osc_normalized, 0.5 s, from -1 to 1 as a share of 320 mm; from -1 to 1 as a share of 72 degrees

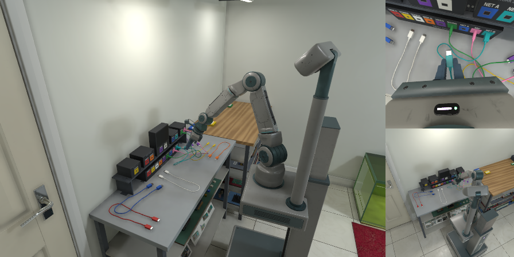R 562 -73 126, 48 14 -87, 25 -97 -1, 15. Base. Camera 65 1116 848, 33 -85 -42, -93 -36 0

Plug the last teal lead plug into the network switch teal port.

[0.171, -0.290, 0.026, 0.000, 0.000, -0.225, 1.00, 0.000, 0.000, 0.000]
